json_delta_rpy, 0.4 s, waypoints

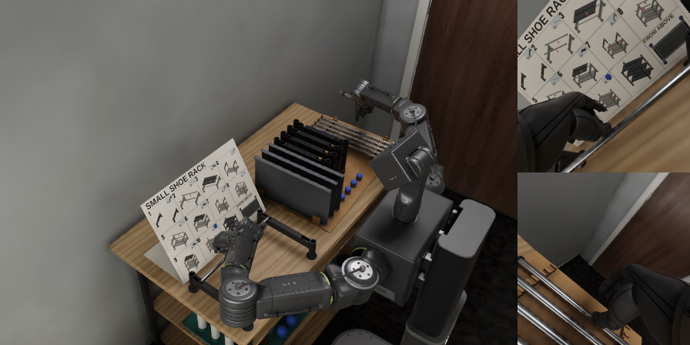R 518 -683 98, 7 7 -99, 5 -100 -7, 31, tips 10 18 104, 18 61 105, 3 61 106, -8 34 55, -18 33 50. L 515 194 75, 1 0 -100, -100 3 -1, 4, tips 15 -42 102, 20 -82 107, 4 -36 100, -8 -35 51, -18 -34 46. Base. Camera -214 1020 1407, 44 -60 -67, -81 -59 0

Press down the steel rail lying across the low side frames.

{"right": {"position": {"x": 0.8, "y": 0.4, "z": -0.1}, "rotation": {"roll": 0.0, "pitch": 0.1, "yaw": 0.0}, "index": {"index_x": 0.2, "index_y": 0.5, "index_z": 0.2}, "middle": {"middle_x": 0.6, "middle_y": 0.8, "middle_z": 0.1}, "ring": {"ring_x": 0.0, "ring_y": 0.0, "ring_z": -0.1}, "little": {"little_x": 0.3, "little_y": 0.1, "little_z": 0.5}}, "left": {"position": {"x": -1.0, "y": 0.1, "z": -11.8}, "rotation": {"roll": -0.3, "pitch": 0.6, "yaw": 0.0}, "grip": 0.00, "thumb": {"thumb_x": 3.4, "thumb_y": -29.1, "thumb_z": -20.5}, "index": {"index_x": -1.3, "index_y": 21.9, "index_z": 1.9}, "middle": {"middle_x": -1.1, "middle_y": 11.6, "middle_z": -5.7}, "ring": {"ring_x": 0.0, "ring_y": 0.0, "ring_z": -2.0}, "little": {"little_x": 0.0, "little_y": 0.0, "little_z": -2.0}}, "base": {"forward": -0.1, "left": -0.1, "turn_left": 0.0}}
